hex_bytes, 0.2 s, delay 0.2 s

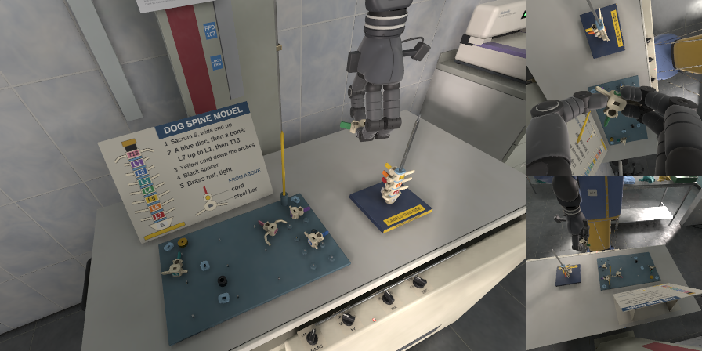R 179 302 457, 0 100 -1, 7 -1 -100, 18, tips 0 -21 158, 15 19 159, -15 21 160. Base. Camera 616, -6 67 74, 100 9 0

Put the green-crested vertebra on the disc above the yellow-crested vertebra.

9CF6AD7CF7F87F9B30F9C800800800800800800800800800800800800
